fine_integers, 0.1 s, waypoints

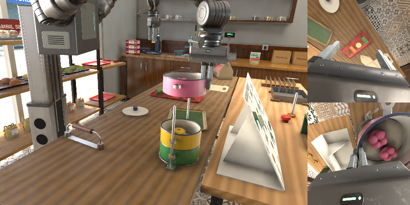R 640 -449 272, 0 -1 -100, -94 33 0, 5. L 430 259 375, 0 0 -100, -26 97 0, 110. Camera 505 -1145 436, -4 95 -31, 100 5 3
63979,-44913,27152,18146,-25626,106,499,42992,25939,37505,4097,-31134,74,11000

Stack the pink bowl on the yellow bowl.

63852,-44753,23084,18157,-25648,102,0,43020,25949,37488,3970,-31177,-77,11000
